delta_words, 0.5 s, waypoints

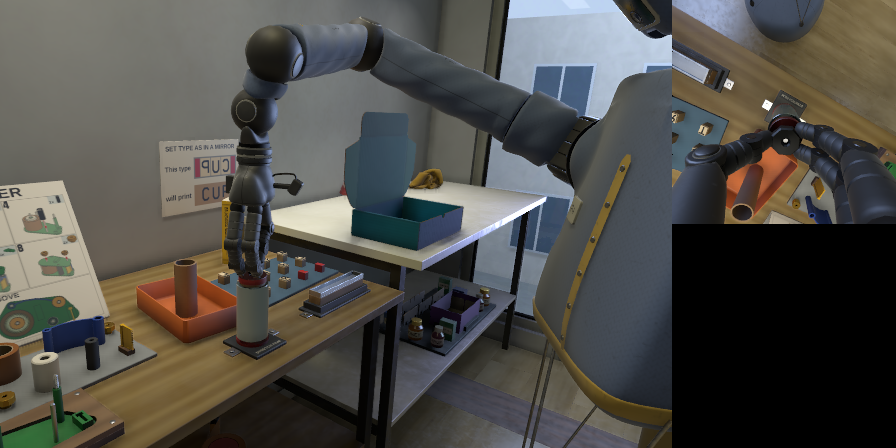R -134 278 792, 0 100 -1, -19 -1 -98, 25, tips 0 -24 175, 15 23 177, -15 23 177. Camera 438, 1 25 97, 100 -5 0

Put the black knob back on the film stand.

R right 3 down 1 near 1 cw 53 close 15t500529486i500475490m500476491
